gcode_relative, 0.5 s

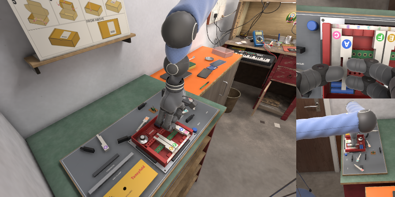R 677 -131 70, 0 -1 -100, 44 90 -1, 2, tips 0 -14 158, 15 10 160, -15 10 160. Camera 629 293 524, 25 -75 -60, -96 -29 -4

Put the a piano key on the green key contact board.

G91 G1 X-1.4 Y19.6 Z-11.5 A0.1 B0.3 C0.4 S0.0
